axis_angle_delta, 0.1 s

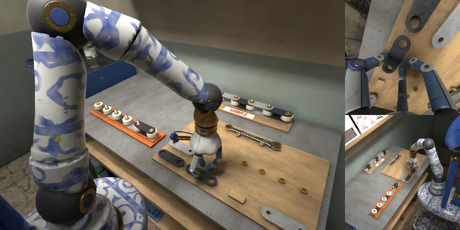R 393 -136 45, 1 0 -100, 100 -1 1, 28, tips 0 -43 147, 10 6 146, -10 6 146. Base. Camera 29 -342 542, 61 54 -58, 63 -78 -7

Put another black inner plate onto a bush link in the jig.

position: 0.0 0.0 -0.6; rotation: -0.28 -0.95 0.16 0.1; gripper: 2.8; thumb: 0.0 -0.1 0.0; index: 0.0 0.0 0.0; middle: 0.0 0.0 0.0
base: 0.0 0.0 0.0
